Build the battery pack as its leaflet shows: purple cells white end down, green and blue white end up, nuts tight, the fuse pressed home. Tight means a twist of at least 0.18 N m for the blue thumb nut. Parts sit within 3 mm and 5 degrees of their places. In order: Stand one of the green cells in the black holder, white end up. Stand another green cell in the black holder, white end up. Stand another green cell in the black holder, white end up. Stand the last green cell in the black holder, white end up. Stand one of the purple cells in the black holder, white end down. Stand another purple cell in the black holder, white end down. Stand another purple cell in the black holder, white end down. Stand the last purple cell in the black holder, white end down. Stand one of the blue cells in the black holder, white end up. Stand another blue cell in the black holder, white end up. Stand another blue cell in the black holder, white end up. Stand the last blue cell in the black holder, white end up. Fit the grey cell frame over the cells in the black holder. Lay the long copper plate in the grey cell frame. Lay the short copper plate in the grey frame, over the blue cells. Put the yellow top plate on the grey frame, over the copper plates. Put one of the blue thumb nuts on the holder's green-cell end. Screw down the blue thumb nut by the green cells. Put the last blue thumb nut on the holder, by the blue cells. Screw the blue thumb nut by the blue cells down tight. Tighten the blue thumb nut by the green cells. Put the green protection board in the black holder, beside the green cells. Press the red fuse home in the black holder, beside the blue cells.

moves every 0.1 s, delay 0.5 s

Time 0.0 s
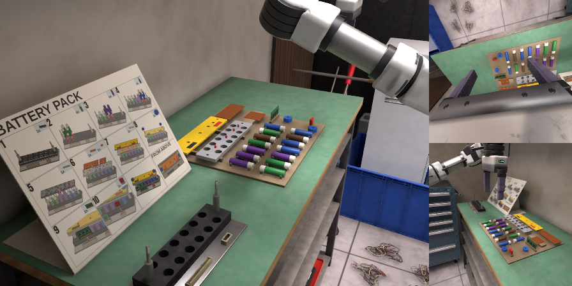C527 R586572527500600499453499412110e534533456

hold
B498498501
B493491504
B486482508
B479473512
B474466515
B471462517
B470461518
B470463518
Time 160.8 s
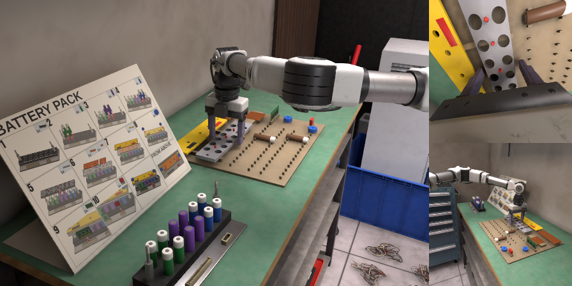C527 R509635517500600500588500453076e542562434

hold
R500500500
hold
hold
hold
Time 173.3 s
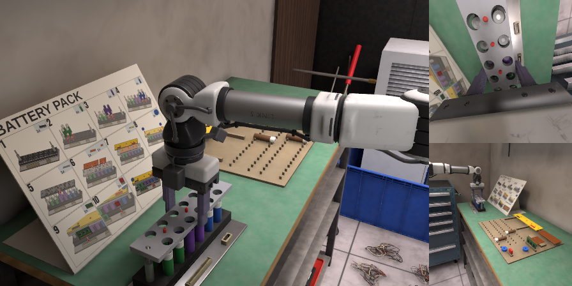C527 R486620408500600500586500449059e572558378

R501501501
R500501501
hold
R500501500
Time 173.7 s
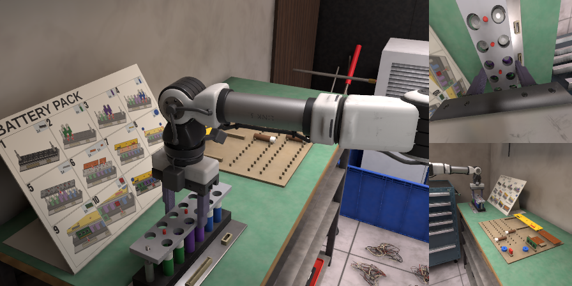C527 R486621408499600500586501449059e572559378

R500501499
R500502499
R500503500
R500504500
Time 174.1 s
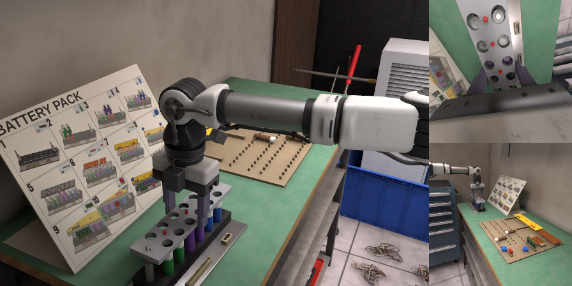C527 R486621408499600500586500449059e572559378

R500505500
R500505500
R501505500
R501504500
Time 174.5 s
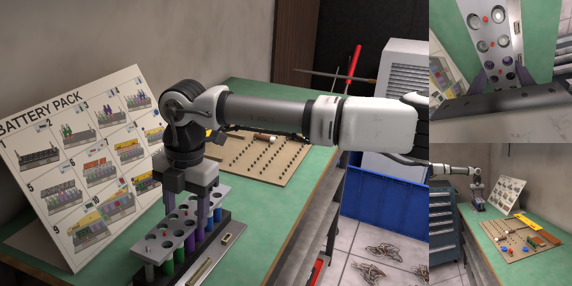C527 R486622408499600500586500449059e572559378

hold
R500501500
hold
hold
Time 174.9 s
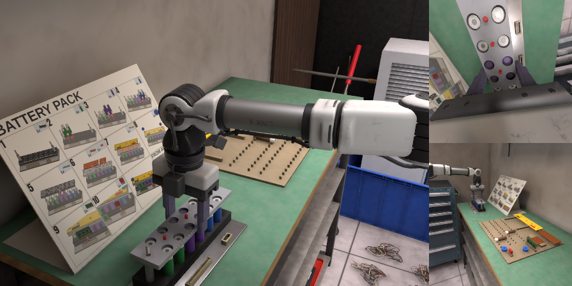C527 R486624408499600500586500449059e572560378

R500500500500500500510
R500500499500500500509
hold
hold
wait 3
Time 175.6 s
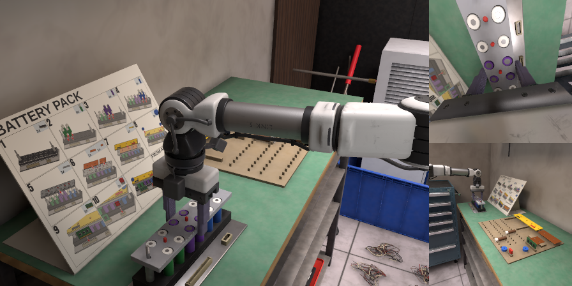C527 R486625408500600500586500449059e572561378

R500500501
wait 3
R500499500
R500497500
R500491500
R500486501
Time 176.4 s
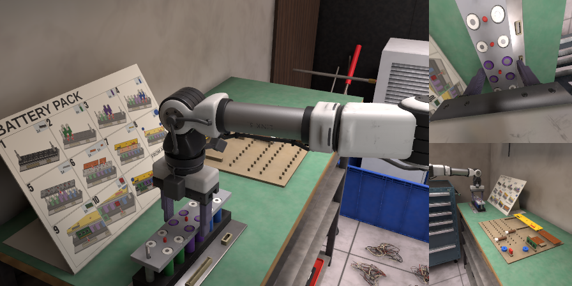C527 R486625408500600500586500449068e572561378

R500481504500498500500
R499478511500495500500
R497477526499488499500
R496478542499481499500
R495481560500473498500
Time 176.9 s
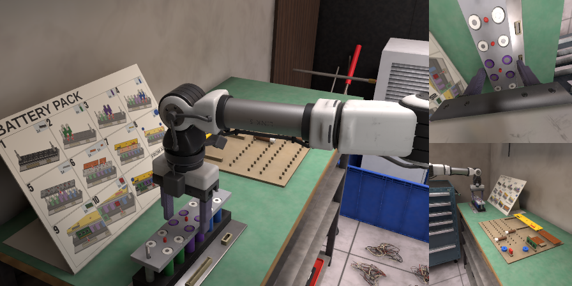C527 R486623408500600500586500449068e572560378

R497483572500466498500
R499486579499462498500
R501488580499461499500
R503491578500461499500
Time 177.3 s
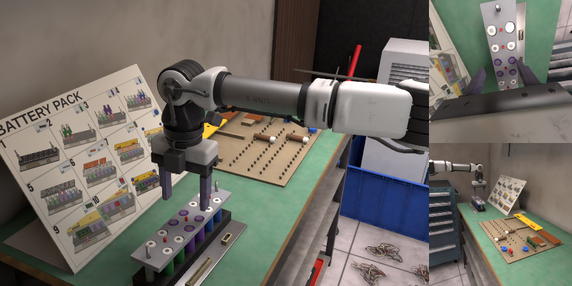C527 R486614415500600499592499460068e570555380

R505494576500461499500
R507498573499461500500
R509501572499461500500
R511503570500461500500
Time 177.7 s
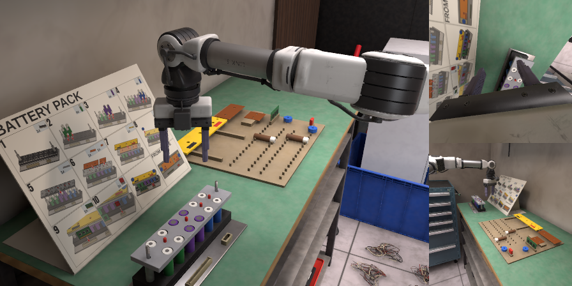C527 R485607445503600498600497507068e560550394

R513504568500462500500
R515507567499462500500
R515509566499462500500
R516510564500463501500
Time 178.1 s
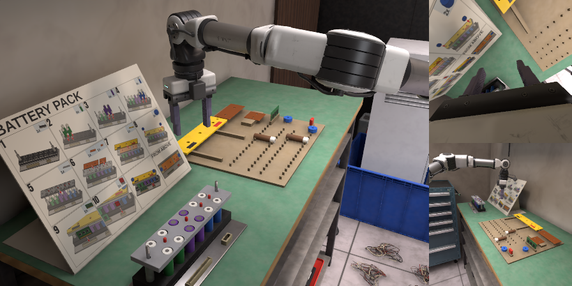C527 R488605475504600498581498558068e552546412

R517511562500463501500
R518513561500463501500
R518514561500463500500
R518515559500463500500
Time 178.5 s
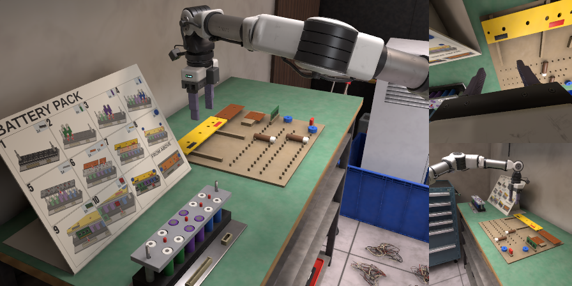C527 R493607503505600499539499592068e546545430

R518514558500464501500
R518515558499464501500
R518515557499464501500
R516514553500467501500
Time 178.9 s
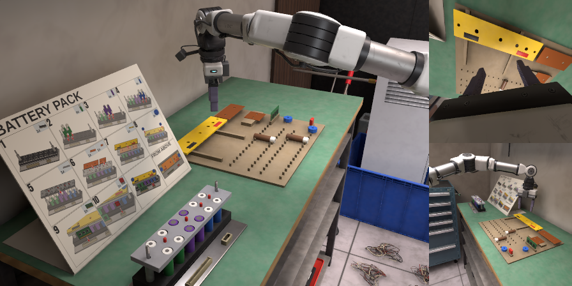C527 R501612529503600500487500599068e545546449

R514513546500471501500
R510515535500477501500
R507518524500484501500
R503519513500492500500
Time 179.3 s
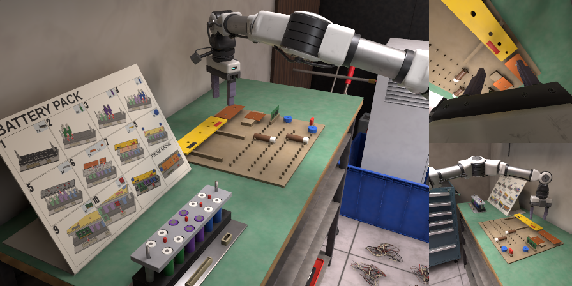C527 R508618553502600500440501580068e547549470

R501516506501497500500
R500511501
R500505500
R500502500500500500500
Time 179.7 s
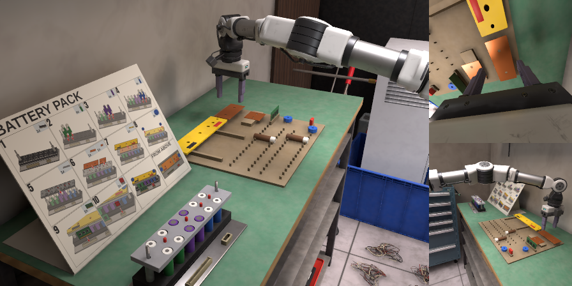C527 R514625570501600500414500551068e554555489

R500501500
hold
hold
R500500500
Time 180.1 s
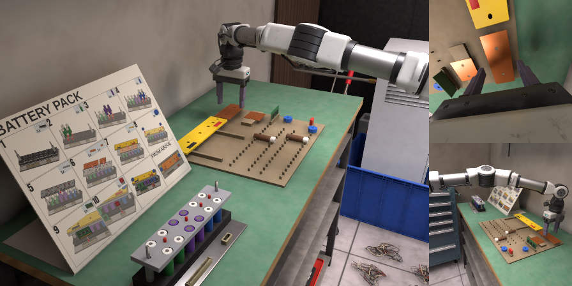C527 R514630572500600501412500547068e555560492

hold
hold
R500502500
R500505500
R499510500
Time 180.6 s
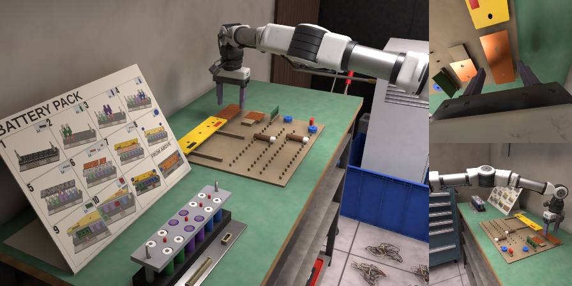C527 R514631572500600501412500547068e555560492

R499513499
R500511499
R500506500
R500503500
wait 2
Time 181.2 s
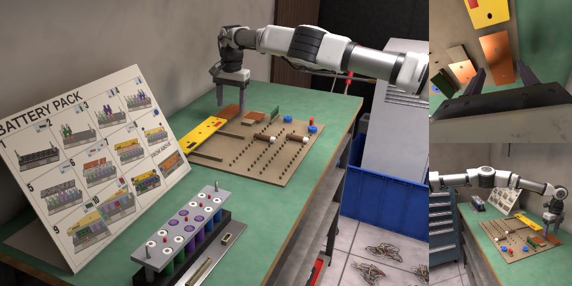C527 R514633572501600501412500547068e555561492

R500500500500500500476
hold
hold
hold
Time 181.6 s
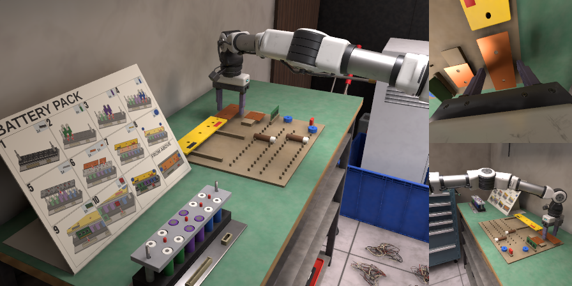C527 R514636572501600501412500547068e555563492

hold
hold
hold
hold
R500499500
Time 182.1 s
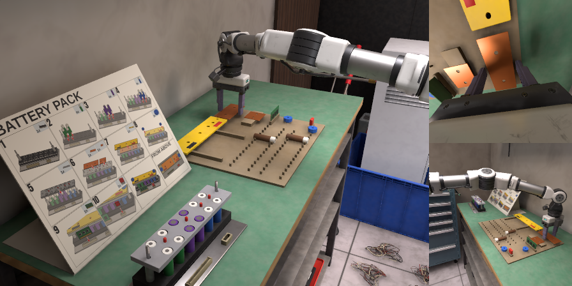C527 R514636572500600501412500547056e555563492

R500497500
R500491500
R500485500
R500480499
R499478496
R498479488
R496482478
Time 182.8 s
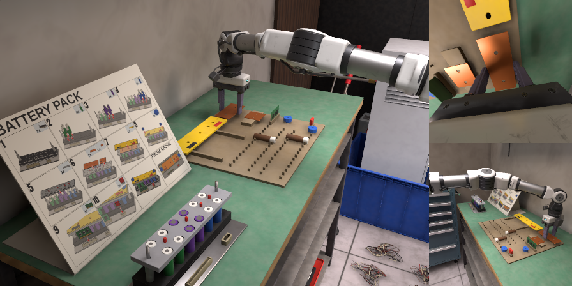C527 R514636572501600501412500547053e555562492

R493487463
R490490449
R488491438
R487491432
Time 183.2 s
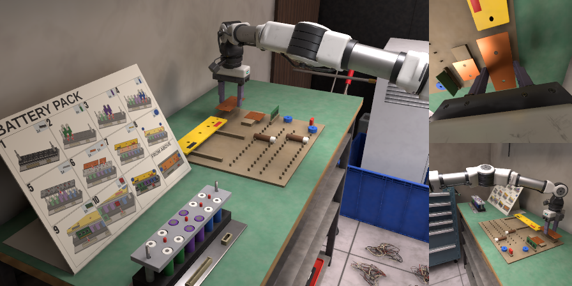C527 R514628571500600501412500547053e555559491

R487492430
R487492429
R487492429500501499500
R486492429e504496439
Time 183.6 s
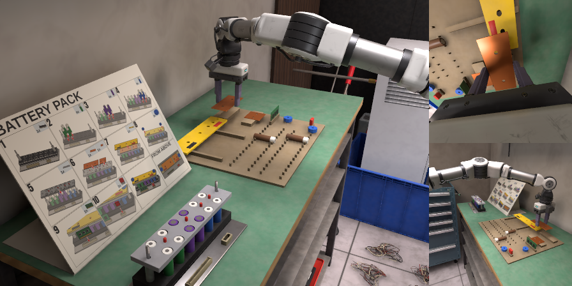C527 R511623554500600501412500547053e549551476

R486492428e508497441
R487493429e510504442
R487492429e513507444
R487492429e515505450
